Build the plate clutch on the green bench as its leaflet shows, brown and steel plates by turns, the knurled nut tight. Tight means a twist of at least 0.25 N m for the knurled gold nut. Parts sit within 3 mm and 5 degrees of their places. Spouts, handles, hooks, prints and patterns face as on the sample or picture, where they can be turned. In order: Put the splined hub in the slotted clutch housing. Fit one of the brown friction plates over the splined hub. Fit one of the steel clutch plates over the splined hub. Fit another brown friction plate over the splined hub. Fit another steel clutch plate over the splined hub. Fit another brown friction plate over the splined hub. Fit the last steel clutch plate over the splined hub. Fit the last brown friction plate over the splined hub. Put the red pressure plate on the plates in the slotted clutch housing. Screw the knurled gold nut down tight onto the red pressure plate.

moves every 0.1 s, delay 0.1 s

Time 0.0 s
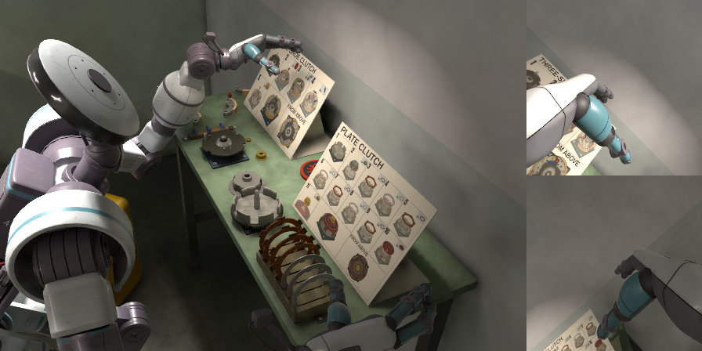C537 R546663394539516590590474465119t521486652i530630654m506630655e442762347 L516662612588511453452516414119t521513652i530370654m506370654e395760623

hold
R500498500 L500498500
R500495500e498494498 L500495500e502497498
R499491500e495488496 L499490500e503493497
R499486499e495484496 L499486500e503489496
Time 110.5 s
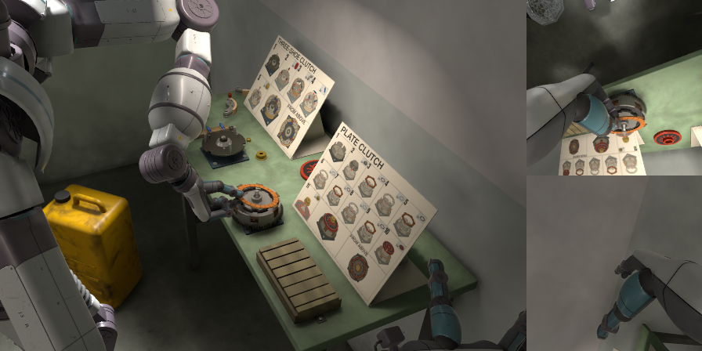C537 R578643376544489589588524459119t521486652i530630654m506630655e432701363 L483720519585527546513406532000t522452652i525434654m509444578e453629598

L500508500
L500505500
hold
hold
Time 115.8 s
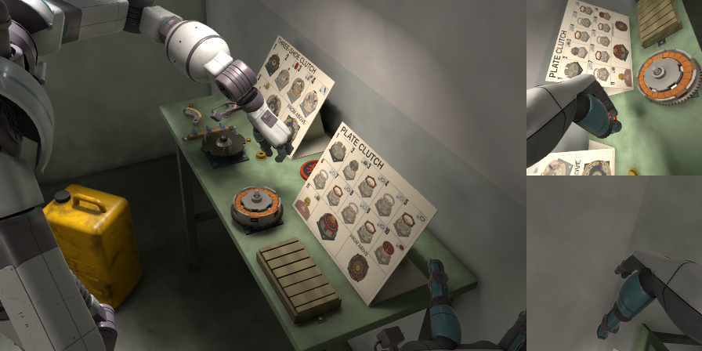C537 R577643376544489589588524459119t521486652i530630654m506630655e432701363 L510712560506594533415487551002t521458654i524426655m509446593e404635634

L534512521488486498500e503507497
L538516521488486498500e507512494
L542518522487485498500e511514491
L544518522488485498500e514514489
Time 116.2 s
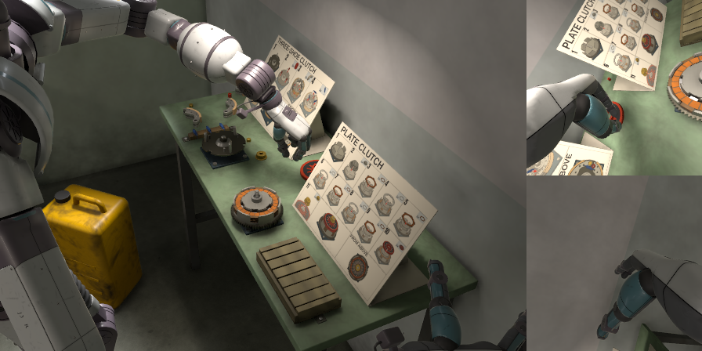C537 R578643376544489589588524459119t521486652i530630654m506630655e432701363 L526718569502599516406496534002t521458654i524426655m509446593e407639632

L541518521489487498500
L536518518490488499500
L529512514492491498500
L520508509495493498500
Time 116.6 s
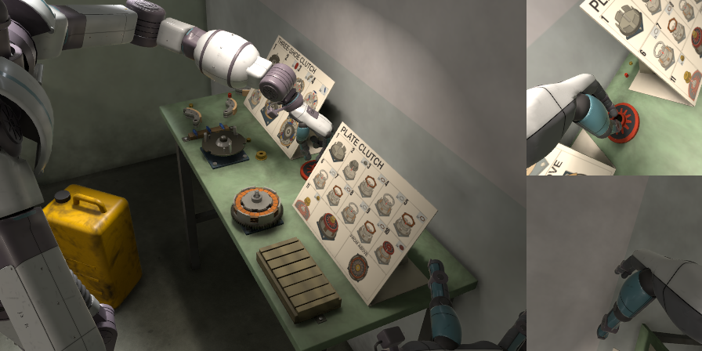C537 R578643376544489589588524459119t521486652i530630654m506630655e432701363 L541724576501600501401501517002t521458654i524426655m509446593e413644627

L510505505
hold
hold
hold
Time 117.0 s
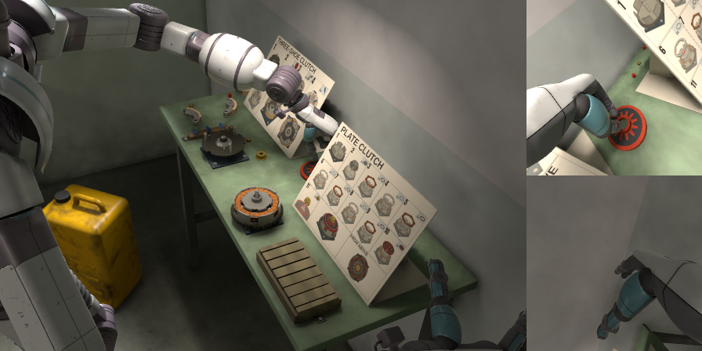C537 R577643376544489589588524459119t521486652i530630654m506630655e432701363 L544725577502600499401502514002t521458654i524426655m509446593e414646626

L500500500500500500500i500499501
L500500500t500506501i500491502m499500505
Lt499523503i502474503m498497524
Lt500539502i504462502m498472550
Lt501543498i508464499m499433552
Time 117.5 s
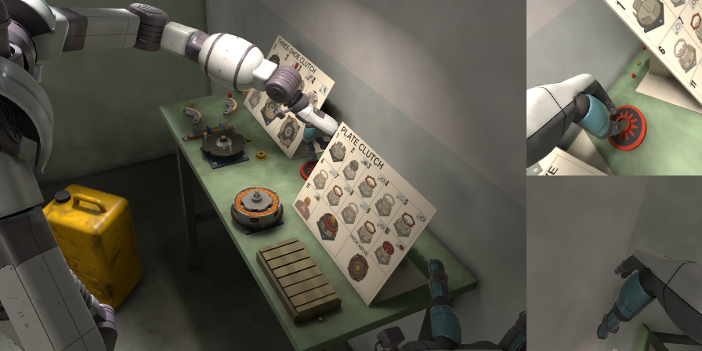C537 R578643376544489589588524459119t521486652i530630654m506630655e432701363 L544725577502600499401502514026t521473656i525407658m507445611e414646626

Lt501533495i508471495m502437532
Lm502455508
Lm502481500
hold
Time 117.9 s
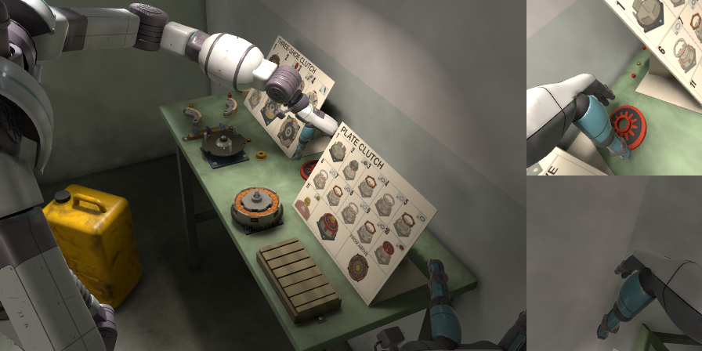C537 R578643376544489589588524459119t521486652i530630654m506630655e432701363 L544725577502600499401502514119t522512652i533371654m509375655e414646626

hold
Lt500501500
hold
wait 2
L499508500
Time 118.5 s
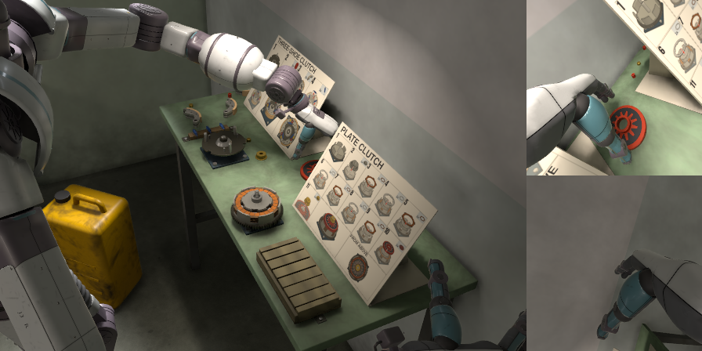C537 R578643376544489589588524459119t521486652i530630654m506630655e432701363 L544725577502600499401502514119t522514652i533370653m509370655e414646626

L498515499
L498520499
L499518499e501505497
L499517499e502504498
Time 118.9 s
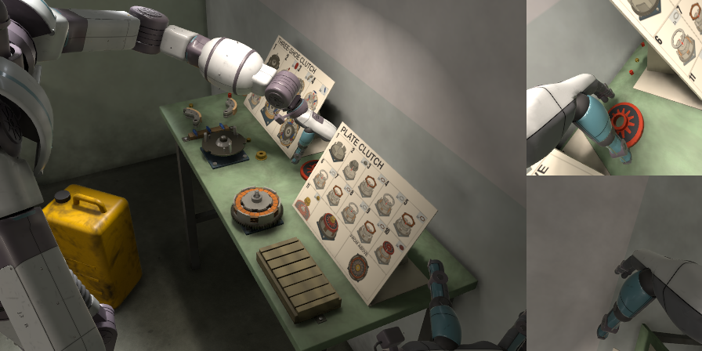C537 R578643376544489589588524459119t521486652i530630654m506630655e432701363 L543732577502600499401502514119t522514652i533370653m509370655e414648625

L499514500
L499513500
L500510501
hold
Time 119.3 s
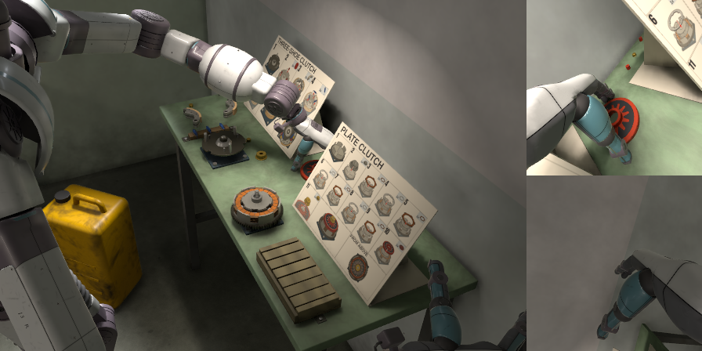C537 R577643376544489589588524459119t521486652i530630654m506630655e432701363 L543737576503600499401503514119t522514652i533370653m509371654e415650624

L499508500
hold
Lm500499500
hold
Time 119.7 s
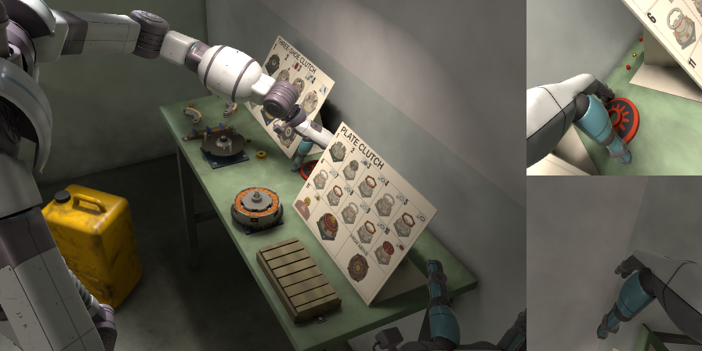C537 R577643376544489589588524459119t521486652i530630654m506630655e432701363 L543737576504600500401504514119t521515652i533370653m509371654e414651624

Lt500499500
Lm500498501
hold
Lt501498501
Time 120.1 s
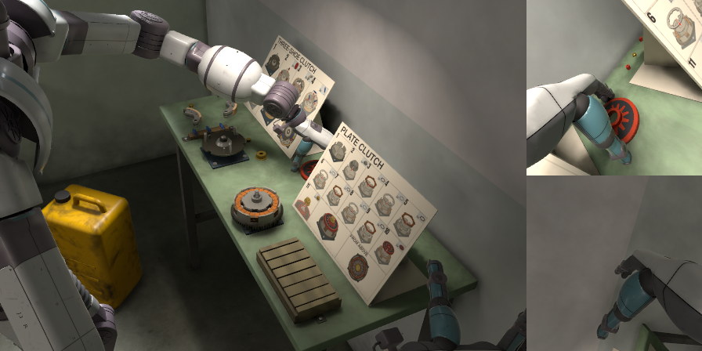C537 R577643376544489589588524459119t521486652i530630654m506630655e432701363 L543737576504600500401504514119t521515651i533370653m509370654e414651624

hold
hold
hold
Lt500497501i500506501m500502500
Lt500495501i500509501m500505500
